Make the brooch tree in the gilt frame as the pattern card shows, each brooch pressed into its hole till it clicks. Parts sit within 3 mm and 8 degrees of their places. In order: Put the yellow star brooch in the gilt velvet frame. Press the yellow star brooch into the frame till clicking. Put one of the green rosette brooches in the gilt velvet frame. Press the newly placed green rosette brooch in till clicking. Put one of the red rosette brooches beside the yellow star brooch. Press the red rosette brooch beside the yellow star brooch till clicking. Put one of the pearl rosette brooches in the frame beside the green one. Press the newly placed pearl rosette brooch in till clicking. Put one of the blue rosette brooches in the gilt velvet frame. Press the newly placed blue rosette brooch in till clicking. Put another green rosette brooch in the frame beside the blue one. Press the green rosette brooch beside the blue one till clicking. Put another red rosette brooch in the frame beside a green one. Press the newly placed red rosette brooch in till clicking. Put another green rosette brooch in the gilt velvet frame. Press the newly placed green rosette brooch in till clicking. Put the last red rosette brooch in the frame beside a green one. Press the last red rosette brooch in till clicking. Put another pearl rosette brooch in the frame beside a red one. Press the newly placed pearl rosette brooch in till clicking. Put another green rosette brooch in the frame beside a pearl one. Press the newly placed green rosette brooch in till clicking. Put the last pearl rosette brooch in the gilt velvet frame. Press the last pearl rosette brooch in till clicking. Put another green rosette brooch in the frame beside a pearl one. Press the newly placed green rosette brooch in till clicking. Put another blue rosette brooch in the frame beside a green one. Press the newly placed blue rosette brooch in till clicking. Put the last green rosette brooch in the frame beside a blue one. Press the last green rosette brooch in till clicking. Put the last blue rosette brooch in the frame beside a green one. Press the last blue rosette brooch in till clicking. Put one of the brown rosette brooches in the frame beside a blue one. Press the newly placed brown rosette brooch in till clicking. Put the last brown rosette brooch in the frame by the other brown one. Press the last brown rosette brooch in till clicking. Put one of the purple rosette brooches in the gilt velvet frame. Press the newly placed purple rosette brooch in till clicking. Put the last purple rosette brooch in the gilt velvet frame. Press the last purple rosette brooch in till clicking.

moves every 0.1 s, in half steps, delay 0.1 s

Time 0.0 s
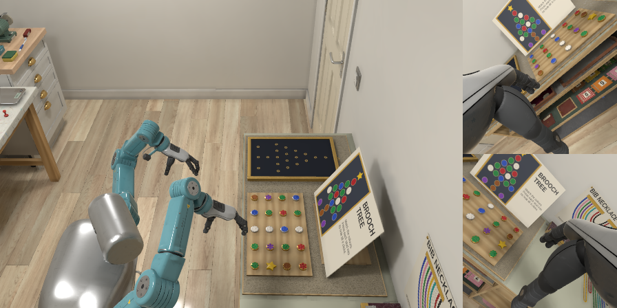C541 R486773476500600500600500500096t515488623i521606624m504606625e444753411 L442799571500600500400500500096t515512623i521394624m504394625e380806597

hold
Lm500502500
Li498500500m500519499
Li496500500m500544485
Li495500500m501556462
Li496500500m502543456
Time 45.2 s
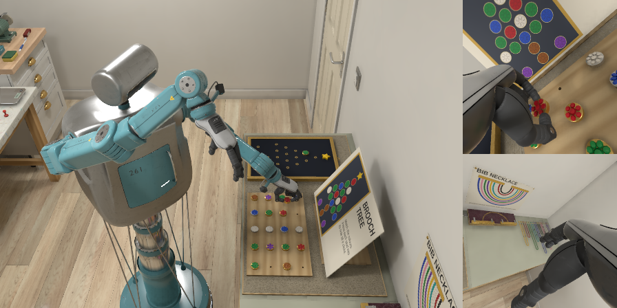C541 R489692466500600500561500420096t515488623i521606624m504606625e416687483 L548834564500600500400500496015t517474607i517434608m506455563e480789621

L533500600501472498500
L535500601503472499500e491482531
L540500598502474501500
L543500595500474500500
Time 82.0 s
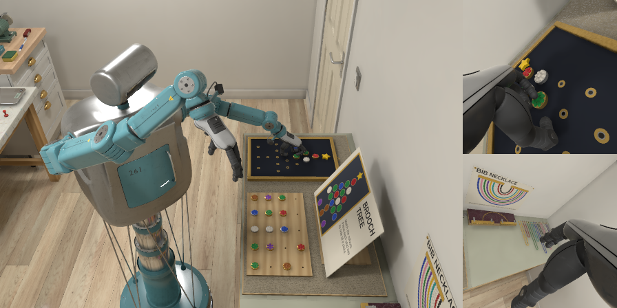C541 R489692465500600500561500420096t515488623i521606624m504606625e416687482 L561841639502600500400502504022t516480607i517429604m507457574e468771646

Li498495507
L491510501i498494507
L491492501
L494480487500502504500i498494505
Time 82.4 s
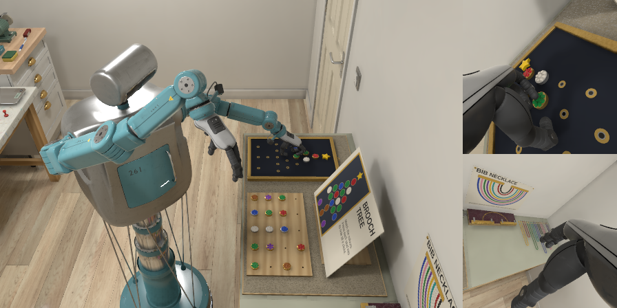C541 R489693465500600500561500420096t515488623i521606624m504606625e416687482 L561840639502600500400502504023t516480607i517428606m507457574e468771647

L499470463501506503500
L499470434499510502500i500501499
L496482407500512500500i501503497
L496492392500514500500i501504497
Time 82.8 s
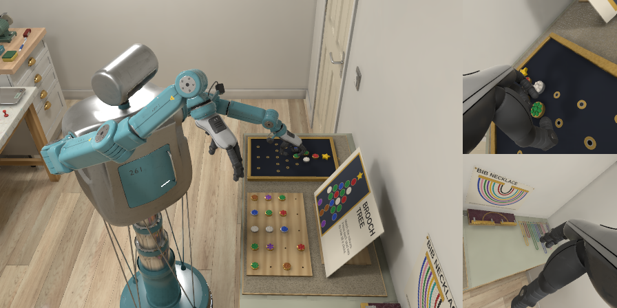C541 R489692466500600500561500420096t515488623i521606624m504606625e416687483 L560835631500600500400500508025t516480607i515423611m507457574e467770648

L496498390500516500500
L496500390499516502500i500501499
L496500390499514502500
L496498390500514500500
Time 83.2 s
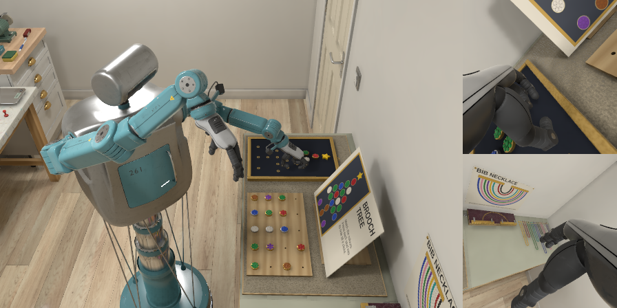C541 R489692466500600500561500420096t515488623i521606624m504606625e416687483 L559834608500600500402500519023t516480607i516427608m507457574e470775643

L496500392498516499500
L496500392498516499500
L494500391500514500500
L495498389500514500500
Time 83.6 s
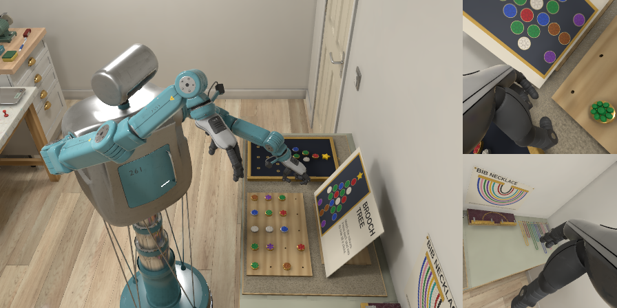C541 R489692466500600500561500420096t515488623i521606624m504606625e416687483 L558834584500600500404500530023t516480607i516427608m507457574e477781634

L496500390500514500500
L498500390498514499500
L496500392498516499500
L494500391499516502500
